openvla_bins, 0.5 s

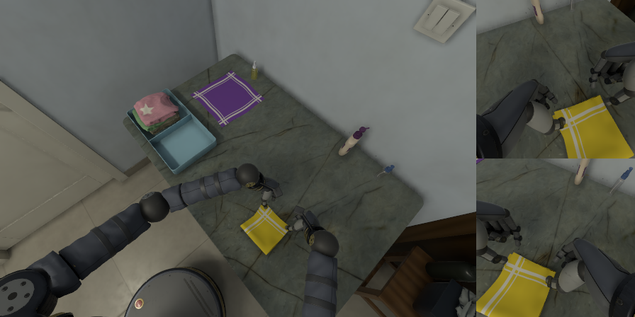R 199 239 789, -47 35 81, 67 -45 59, 20, tips 15 22 124, 15 71 126, 7 43 74, -10 40 66, -21 39 59. L 122 169 824, 5 82 57, -68 45 -58, 20, tips 15 -23 124, 15 -71 125, 7 -43 74, -10 -40 66, -22 -39 60. Base. Camera 876, -2 -44 -90

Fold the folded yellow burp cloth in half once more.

130 123 116 144 145 119 53 128 128 128 128 128 128 128 128 128 128 128 128 128 128 128 128 121 117 148 143 120 53 128 128 128 128 128 128 128 128 128 128 128 128 128 128 128 128 128 128
